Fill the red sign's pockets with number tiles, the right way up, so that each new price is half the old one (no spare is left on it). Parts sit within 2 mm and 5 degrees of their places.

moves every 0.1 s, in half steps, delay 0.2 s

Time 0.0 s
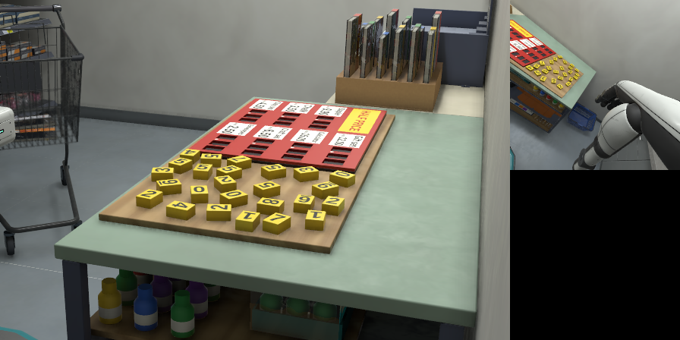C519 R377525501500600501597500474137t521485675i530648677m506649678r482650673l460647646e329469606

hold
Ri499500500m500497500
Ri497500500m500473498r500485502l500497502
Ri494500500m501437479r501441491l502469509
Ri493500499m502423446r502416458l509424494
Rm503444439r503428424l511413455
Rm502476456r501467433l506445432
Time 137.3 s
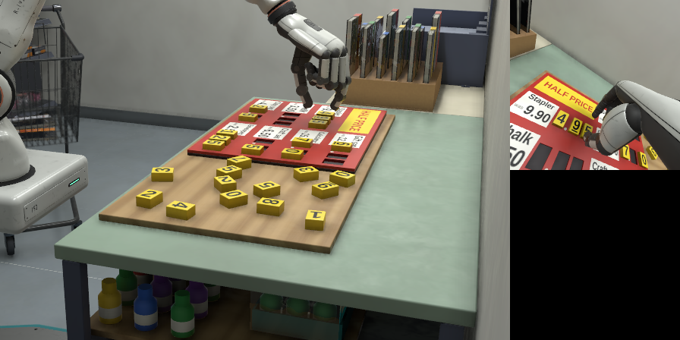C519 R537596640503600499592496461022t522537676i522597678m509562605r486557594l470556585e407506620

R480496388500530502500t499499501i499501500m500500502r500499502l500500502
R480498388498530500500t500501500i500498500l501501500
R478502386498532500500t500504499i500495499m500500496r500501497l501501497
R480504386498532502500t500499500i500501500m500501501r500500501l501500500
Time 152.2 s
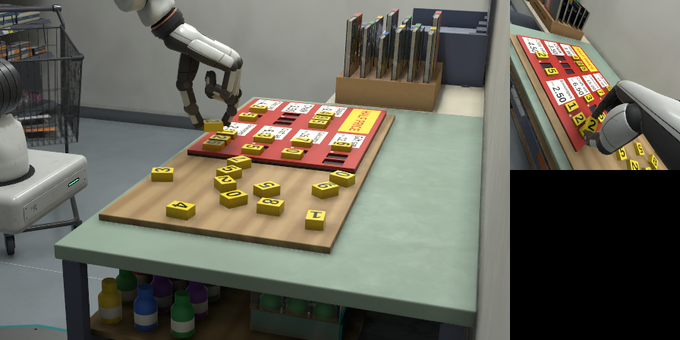C519 R481595599503600500598497521019t521538676i521593678m510563591r485560582l469559574e354497611

R524502582500512498500
R524502582502514498500
R524502580502514498500
R524504580502514498500
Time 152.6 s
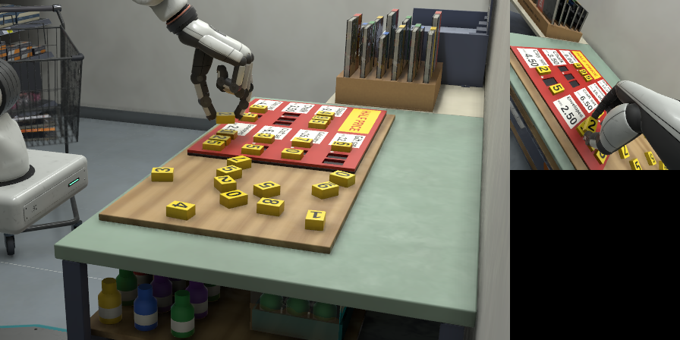C519 R487596619503600499599497510019t521538676i521593678m510563591r485560582l469559574e355497608

R522504580502514498500
R524504580502516498500
R524504580502518498500
R524504580502520498500
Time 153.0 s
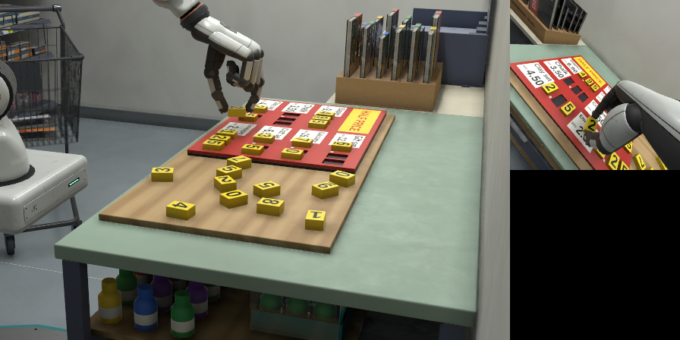C519 R492597636503600499600497500019t521538676i521593678m510563591r485560582l469559574e363496607

R523504576502522498500
R519506568502524500500
R516506555502522500500
R511506539502518498500
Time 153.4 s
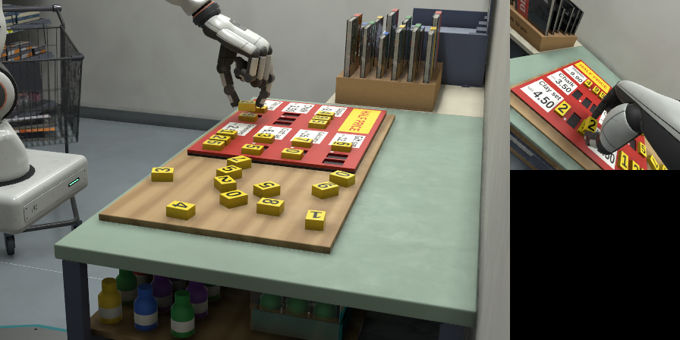C519 R497598651504600499599496486019t521538676i521593678m510563591r485560582l469559574e374497611

R504504522502512498500
R499502508
hold
R500498498500500500500
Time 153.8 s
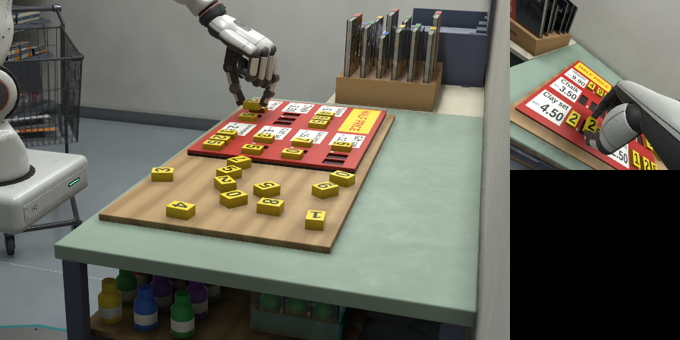C519 R500600661504600499596496472019t521538676i521593678m510563591r485560582l469559574e381498616

hold
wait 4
R498498496
hold
hold
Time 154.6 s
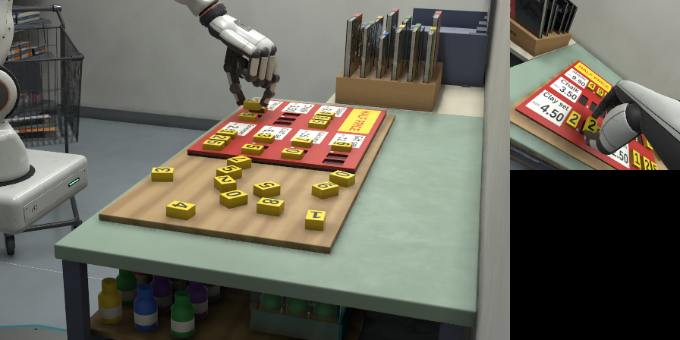C519 R500600661504600499596496472019t521538676i521593678m510563591r485560582l469559574e382498617

hold
R498504500500502502500
R500512500
R500516498
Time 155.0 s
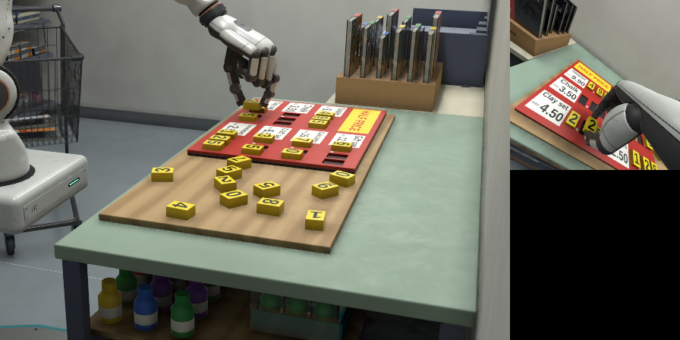C519 R500600661504600499596496472019t521538676i521593678m510563591r485560582l469559574e382498616

R498514498
R498510498
R498508498t501505499i501495499
R498506498t500502500i500498500
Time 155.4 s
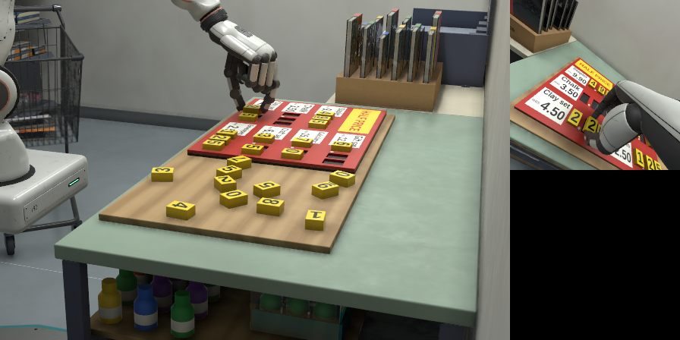C519 R500603661503600499596497471019t521538676i521593678m510563591r485560582l469559574e383498617

Rt500499500i500501500
Rt500499500i500501500
Rt500498500i500502500
Rt500497500i500502500
Rt500495500i500506500m500500502r500499502l500499502
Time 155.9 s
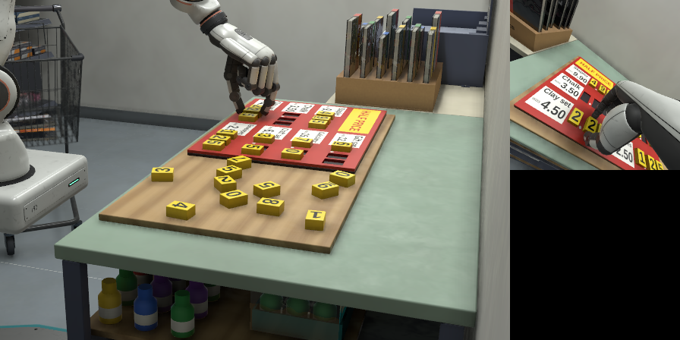C519 R500605661503600499596497471021t521537677i521595678m510563591r485560582l469559574e384498618

Rt500497500m500499508r500500505l500500504
Rm499500509r500499506l501498507
Rm499500509r500500505
R500494498m499500507r500501504l500499503
